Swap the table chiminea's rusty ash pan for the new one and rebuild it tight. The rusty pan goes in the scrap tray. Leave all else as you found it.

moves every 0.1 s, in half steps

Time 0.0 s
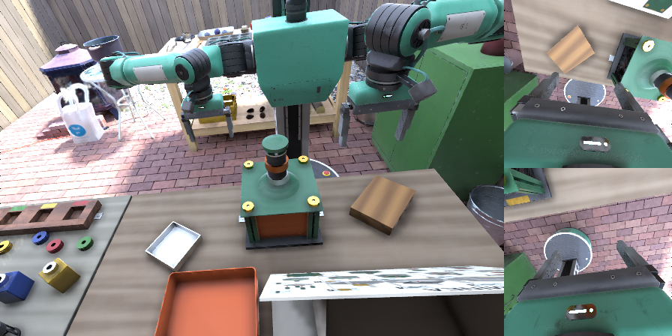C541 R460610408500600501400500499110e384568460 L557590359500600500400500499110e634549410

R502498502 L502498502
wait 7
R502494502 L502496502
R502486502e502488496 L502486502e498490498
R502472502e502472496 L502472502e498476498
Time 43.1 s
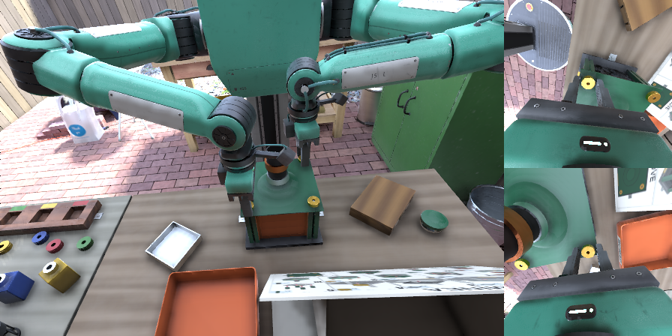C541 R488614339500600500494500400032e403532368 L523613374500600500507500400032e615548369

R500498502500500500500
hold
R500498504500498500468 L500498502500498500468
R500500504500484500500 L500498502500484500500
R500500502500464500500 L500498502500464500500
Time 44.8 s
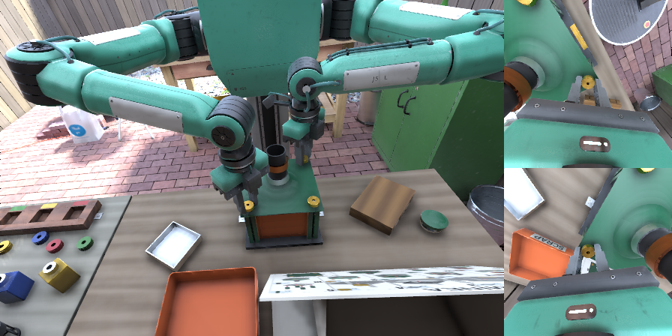C541 R487614339500600500570500572024e401537368 L524612374500600500560500580024e616552369

R502498500500392500500 L498498504500392500500
R504498502498392500500 L496498504500392500500
R504498502498392498500e502508498 L496498504500392500500
R504498502500390498500 L496498502500392500500
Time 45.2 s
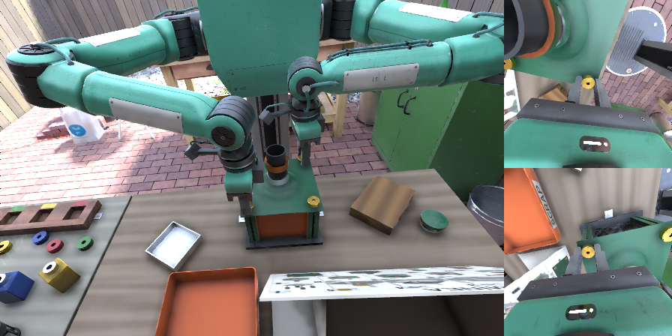C541 R487614339499600500495500600024e401538368 L524612374500600500482500598024e616554370

R504498502500392498500 L496498502500394500500e500508500
R504498502500392498500 L496498502500392500500
R504498504500392498500 L496498502500392500500
R504496504500392498500e502504500 L496496502500394500500e498508500
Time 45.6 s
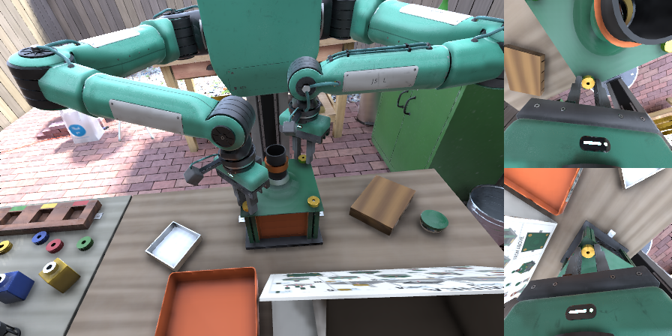C541 R487614339500600500424500565024e401539368 L524612375500600500416500554024e616556370

R504496504500392500500 L498496500498392500500
R502496504500392500500 L498494500498392500500
R502494504500392498500 L498494500498392500500e498506500
R502494504500392500500 L498494500498392498500
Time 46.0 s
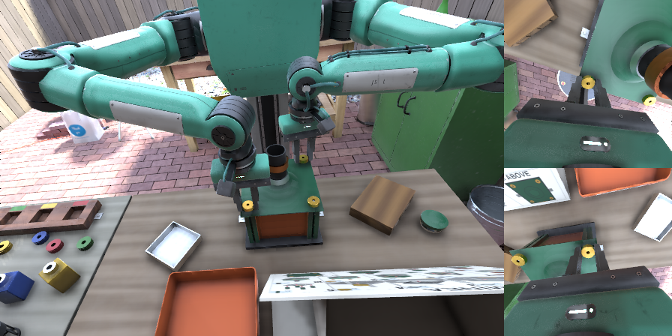C541 R487614339500600500401500488024e401540368 L524612375499600500403500475024e616558370

R502492504500392500500e504500498 L498492500498392498500
R502492504500392500500e500496500 L500492500498392498500
R500492504500392500500e500498500 L500490500498394498500
R500490504500398500500 L500490500498400498500
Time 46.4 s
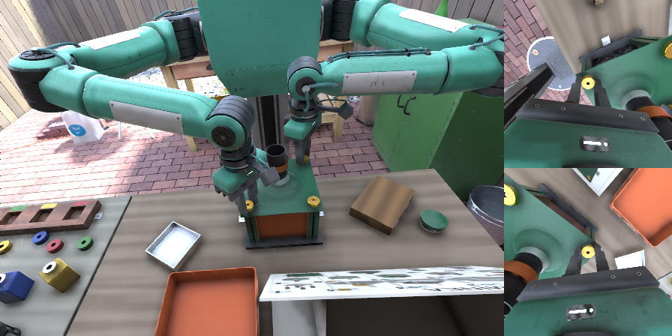C541 R488613339500600500441500419024e401540368 L523612374500600500451500413024e616560370

R500490504500438500500 L500490502500438498500
R500490504500478500500 L500490502500478498500
hold
hold
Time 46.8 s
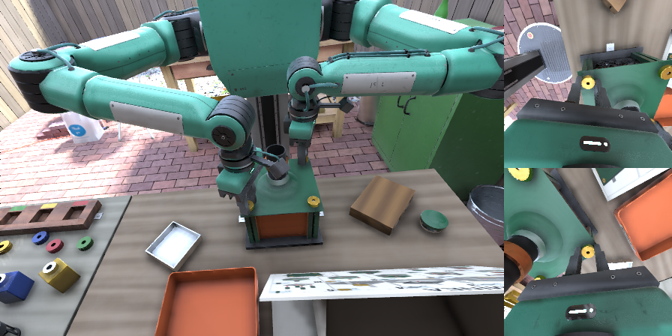C541 R488613339500600500457500410024e401540368 L523612374500600500468500405024e616561370

R500494504500516500510 L500494502500516500510e500492500
R500498504500536500508 L500498502500536500508
R500500504500566500500 L500500502500566498500
R498504502502594500500 L500502502500594498500
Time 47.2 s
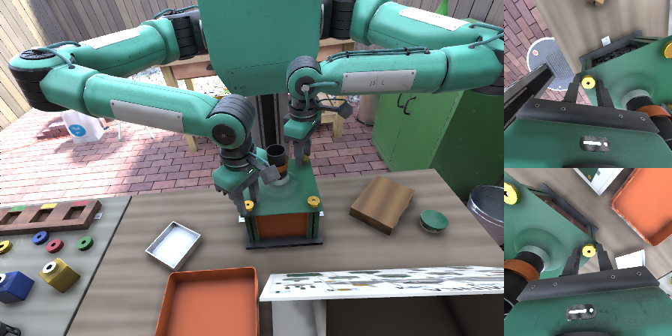C541 R488613339500600500426500432032e401540368 L523612375500600500436500423032e616560370

R498502500502606500500 L500500500500606500500e500488498
R500500502500608500500 L500500502500608502500
R500498504500608500500e502492500 L500498504500608500500
R500496504500608500500 L500498504500608500500
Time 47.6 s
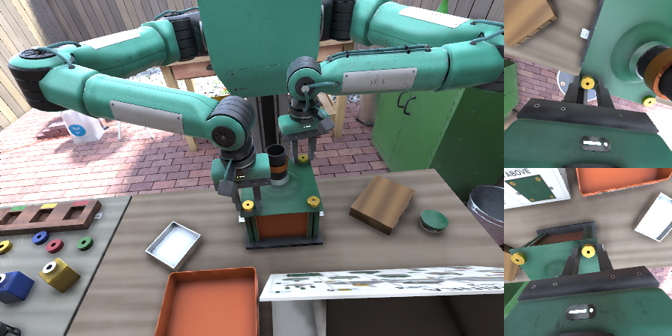C541 R487614339500600500400500508032e401540368 L523612375500600500400500495032e616557370

R500498502500608500500 L500498502500608500500e502490500
R500498500500608500500 L500498500500606500500
R500498500500608500500 L500498500500608500500
R500498502500608500500 L500500502500608500500
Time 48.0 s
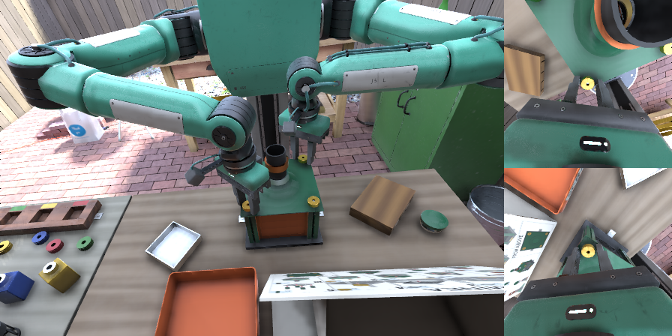C541 R488614339500600500438499578032e401539368 L523612374500600500428500569032e616555370

R500498502500608500500 L500498502500608500500e498486498
R500498504498608500500e502496500 L500498504500608500500
R500498504498608500500 L500496504500608500500
R500496502500608500500 L500498502500608500500
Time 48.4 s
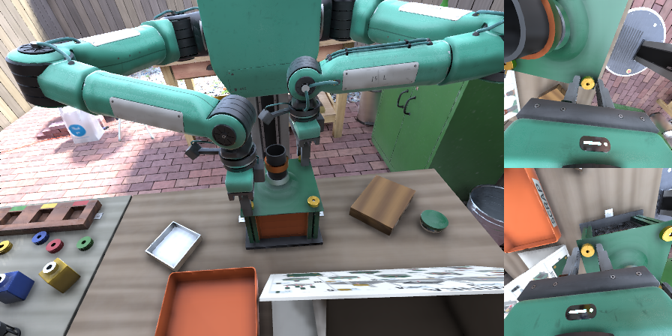C541 R488613339500600500515500599032e401538368 L523612375500600500502500600032e616553369

R500500502500608500500 L500500502500608500500
R500498502500608498500e502492500 L500498502500608500500
R500498502500608498500 L500498502500608500500
R498498502500608500500 L500498502500608500500
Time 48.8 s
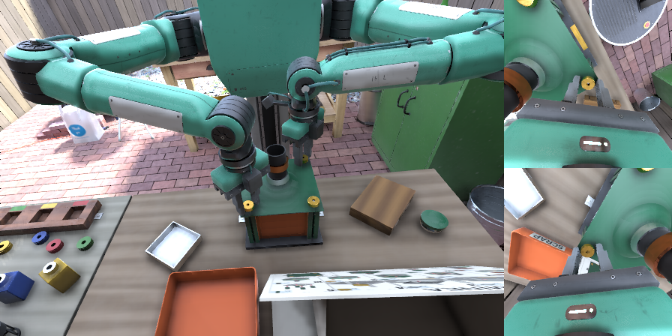C541 R488614339500600500583500556032e402536368 L523612374500600500574500567032e616552369

R500498502500608500500 L500498502500606500500e500486498
R500498502500608500500e506492498 L500498502500608500500
R500496502500608500500 L500498502500608500500
R500496502500608500500 L500498502500608502500
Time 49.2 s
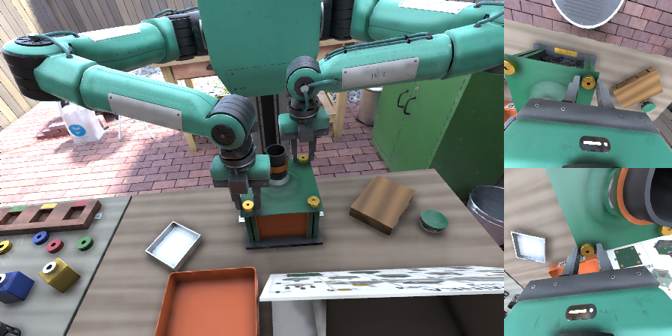C541 R488613339500600500597500477032e402534368 L523612374500600500600500491032e615548369

R500502504500608500500 L500500502500608502500
R500498502500608500500 L500496500500608500500
R500498502500608500500 L500498502500608500500
R500498502500608500500e506492498 L500498504500606500500
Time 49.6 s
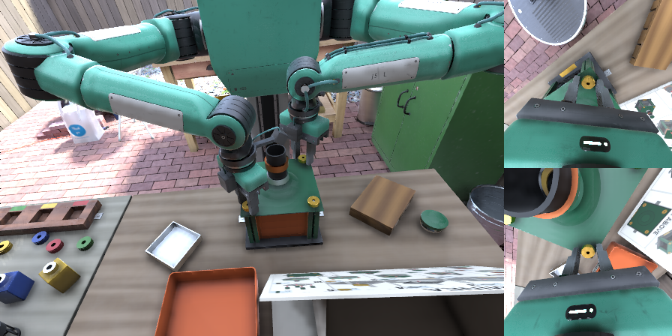C541 R488614339500600500550500413032e402534368 L523612374500600500562500421032e616548369

R500498502500608500500 L500498502500608500500
R500498502500600500500 L500498502500602500500
R500498502500562498500 L500500502500562500500
R500498502500522498500
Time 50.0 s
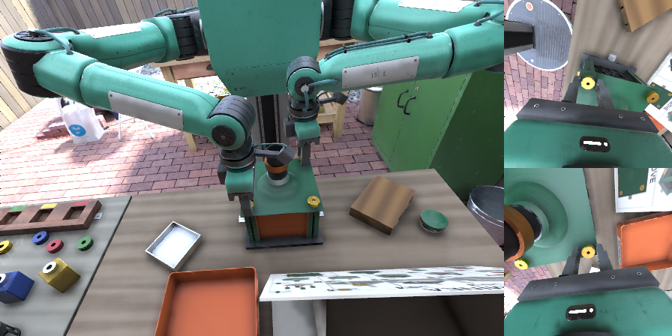C541 R488613339500600500494500400032e403533368 L524612374500600500507500400032e615548369

hold
L500498502500500500500
hold
hold
R500498502500484500467 L500498502500484500468
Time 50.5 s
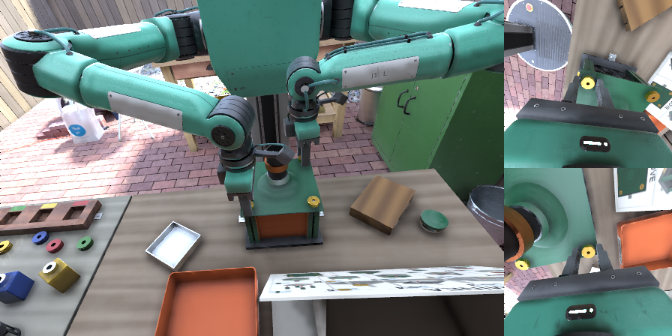C541 R488614339500600500495500400032e402533368 L524612374500600500509500400032e615548369

R500498500500464500500 L500498502500464500500
R498498500500434502500e504500498 L500500502500434500500e500500500
R500498502498408502500 L500500502500406500500
R500498502500396500500 L500498502500394500500
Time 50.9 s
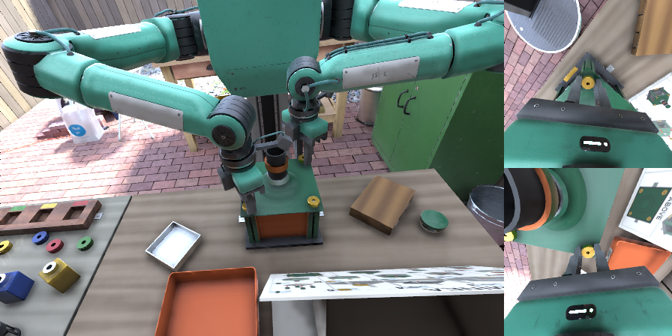C541 R488614339500600500549500413025e403533368 L524612374500600500561500421024e616548369

R500498500500392500500 L500498502500394500500
R500498500498392500500 L498498502498394500500e500502498
R500498500498392500500e498506500 L498498502500392500500
R500498500498394500500 L498498502500392500500
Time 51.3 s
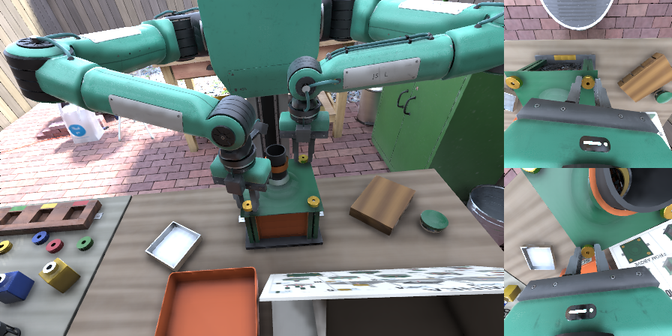C541 R487613339500600501597500476025e402536368 L524612374500600500599500490024e616549369

R500496500498394500500 L498498504500392498500
R502496500498392500500e504502498 L498496504500392498500
R502494500498392500500 L498496504500392498500
R502494500498392498500 L498494502500394500500
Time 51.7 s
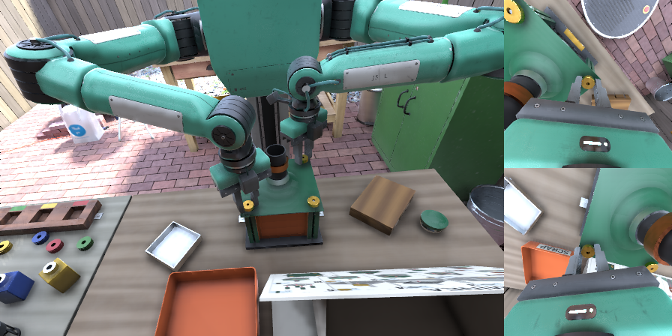C541 R487613339499600501584500554025e402536368 L524612374500600500575500566024e616551369

R502492500498394498500 L498494502500394500500
R502492500498392500500 L498494502500392498500e496500498
R504492500498392498500 L498492502500392498500
R504490500500392498500e504500498 L498492502500392500500
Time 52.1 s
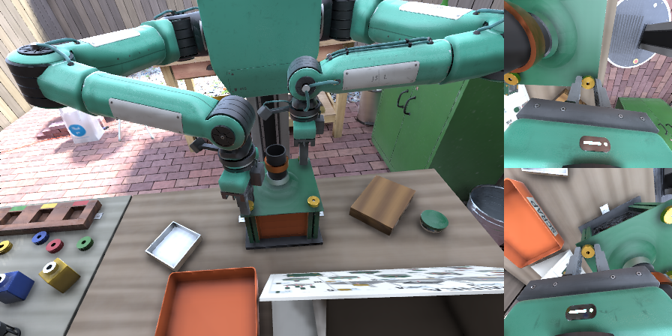C541 R487613339499600500518500598025e401538368 L524612374500600500503500600024e616552369

R504490500500400498500 L498490502500400500500
R504490502498438498500 L498490502500438500500
R504490502498478498500 L498490502500478500500
hold
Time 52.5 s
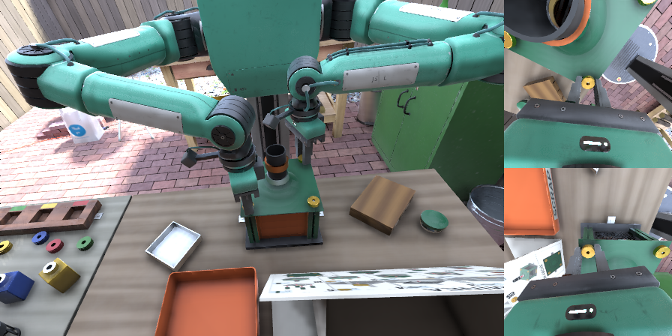C541 R487613339499600500480500598025e401538368 L524612374500600500466500594024e616553369

hold
R504492502500484498500 L498492502500486500500
R504496502500464498500 L498494502500466500500
R504496502498436498500 L498496502500436500500
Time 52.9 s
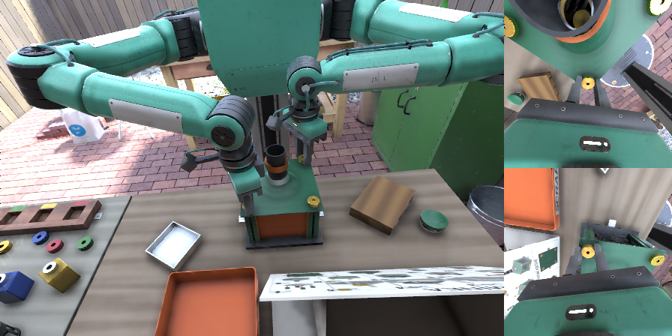C541 R487613339499600500462500592025e401538368 L524612374500600500448500586024e616554369

R504496502500412500500 L498494502498412500500
R504496502500400500500e504502498 L498494502498402500500e500502500
R504494502500396498500 L498494502498398500500
R502494504500396498500 L498492502498398500500
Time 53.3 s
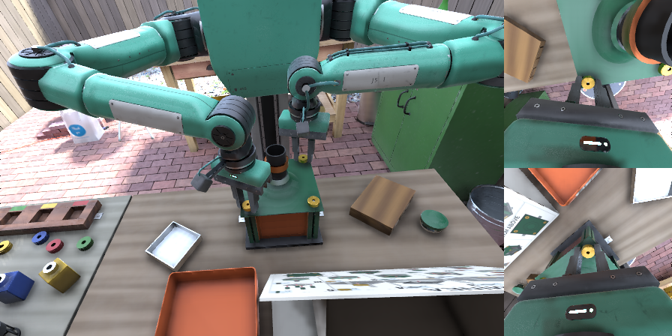C541 R487613339500600500409500541025e401539368 L524612374500600500404500528024e616555370

R502492504500398498500 L498492502498398500500e500504500
R502492504500398500500 L498492502498398500500e500502500
R502492504500396500500 L498490502498398498500e498502498
R502490504500396500500 L498490502500396498500e496502498
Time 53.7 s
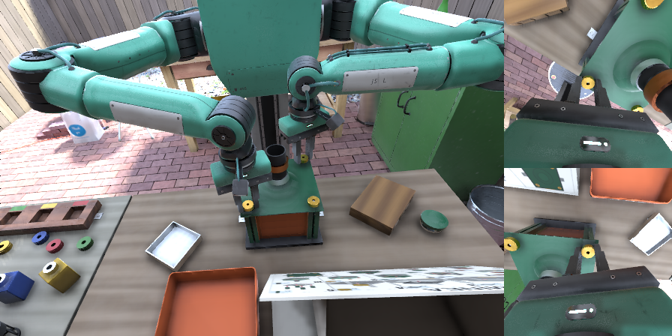C541 R487613339500600500407500464025e401540368 L524612374500600500412500452024e616557370

R502490504500396500500 L498488502500398498500
R500488504500396500500e500496500 L500488502498398498500
R500488504500404500500 L500488502498404500500
R500488504500440500500 L500488502498440500500
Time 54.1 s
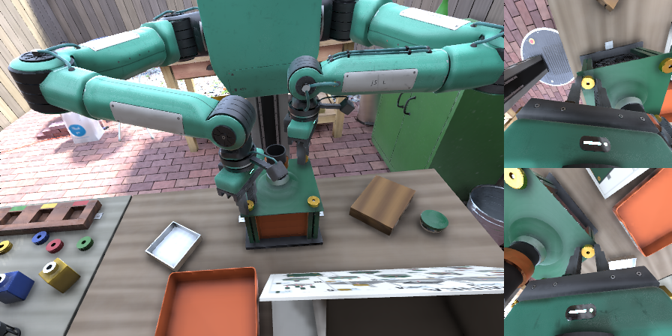C541 R488613339500600500453500412025e401540368 L524612374500600500465500406024e616558370

hold
hold
hold
R500494502500516500510 L500494502500514500510
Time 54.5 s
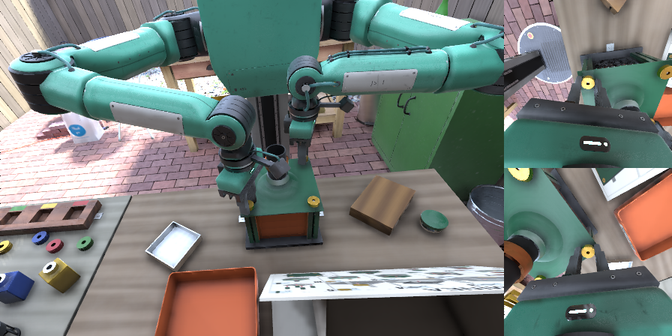C541 R488613339500600500455500411025e401541368 L524612374500600500467500406024e616559370

R500498502500536500508 L500498502500536500508
R500498502500566500500 L500500502498568500500
R498504502500594500500 L500504502500594500500e496490498
R498502502500604500500e500498500 L500502502500604500500
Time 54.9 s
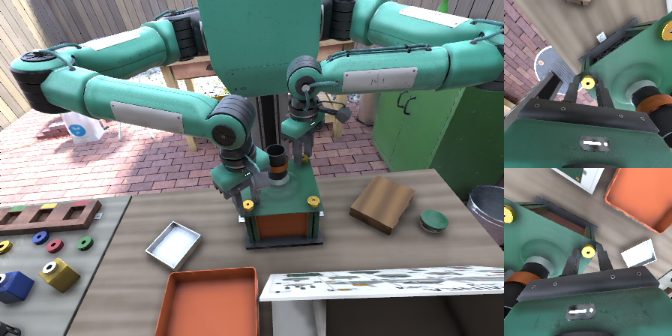C541 R488613339500600500414500449033e401541368 L523612374500600500422500438032e616557370

R500500502500606498500 L500500502500606500500
R500498504500608498500 L500498502500608500500
R500498504502608500500e504498498 L500498502500608500500
R500498502502608500500 L500498502500608500500
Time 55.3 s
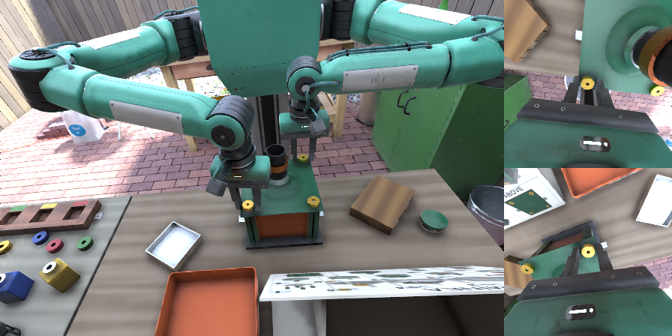C541 R488613339500600500402500518033e401540368 L523612374500600500400500505032e616555370

R500498502500608500500 L500498502500608500500
R498500502500608500500 L500498502500608500500
R500498502500608500500e504494498 L500498504500608500500e500488498
R500498502500608500500 L500498504500608500500
